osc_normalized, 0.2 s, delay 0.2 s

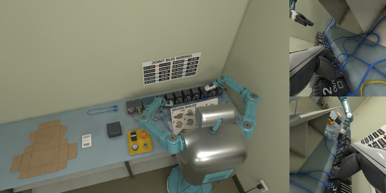R 557 -236 182, 3 3 -100, 11 99 4, 14, tips 15 26 124, 15 67 125, 6 43 75. L 577 118 60, 34 1 -94, -4 100 0, 2, tips 13 -34 124, 19 -59 126, 7 -45 63. Base. Camera -405 448 1492, 63 -7 -78, -18 -98 -5

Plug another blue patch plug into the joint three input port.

[0.000, 0.000, 0.000, 0.000, 0.000, 0.000, 0.72, 0.000, 0.000, 0.000, 0.000, 0.000, 0.000, 0.000, 0.000, 0.000, 0.010, 0.067, -0.026, -0.087, -0.028, 0.072, 1.00, 0.000, 0.000, 0.000, 0.000, 0.000, 0.000, 0.000, 0.000, 0.000, 0.000, 0.000, 0.000]
